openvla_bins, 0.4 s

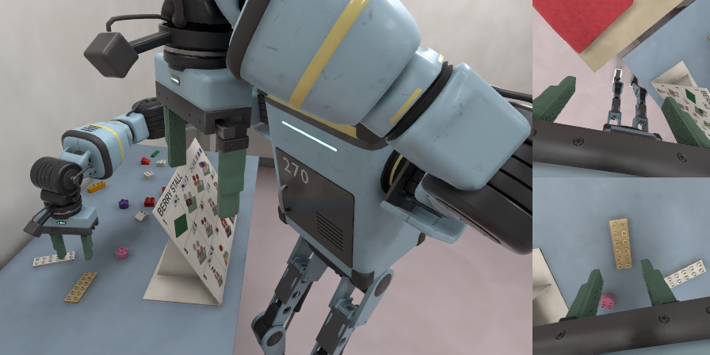R -449 179 790, -9 88 47, -99 -6 -9, 49. L -72 0 367, -9 88 47, -59 -43 68, 110. Base. Camera 681, 9 -88 -47

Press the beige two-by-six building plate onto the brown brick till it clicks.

123 173 152 126 144 137 114 128 128 128 128 128 128 255 128 128 128
